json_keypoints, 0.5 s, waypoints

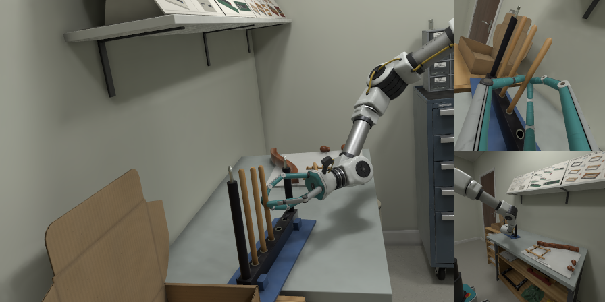R 730 22 151, 86 51 -1, 51 -86 -3, 7, tips 0 -18 199, 5 4 199, -3 4 199. Base. Camera 689 1027 560, 12 -96 -25, -99 -8 -14
{"arm": {"points": [627.1, -38.5, 152.8, 723.8, 33.8, 151.8, 737.2, 10.8, 151.0], "thumb": [0.0, -17.5, 199.4], "index": [5.4, 3.8, 199.2], "middle": [-3.0, 4.0, 199.5]}, "base": [0.0, 0.0, 0.000]}

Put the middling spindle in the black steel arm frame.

{"arm": {"points": [626.6, -38.5, 147.2, 724.9, 30.9, 145.8, 735.1, 13.7, 145.2], "thumb": [0.0, -14.5, 198.4], "index": [2.3, 1.9, 198.2], "middle": [-0.1, 1.1, 198.5]}}
